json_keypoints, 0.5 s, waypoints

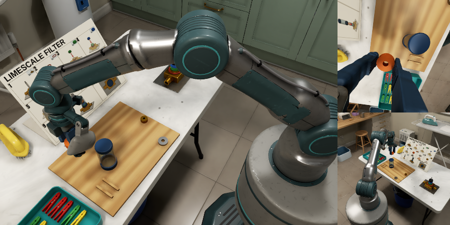R 511 488 151, 0 0 -100, -98 -21 0, 38. Base. Camera -48 597 876, 49 -43 -76, -66 -75 0
{"arm": {"points": [511.5, 487.6, 270.9, 539.9, 494.1, 150.9, 482.8, 482.1, 150.9]}, "base": [0.0, 0.0, 0.000]}

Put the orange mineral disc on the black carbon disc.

{"arm": {"points": [559.2, 289.6, 283.7, 584.4, 289.8, 163.5, 531.9, 288.2, 164.0]}, "base": [0.0, 0.2, 0.000]}
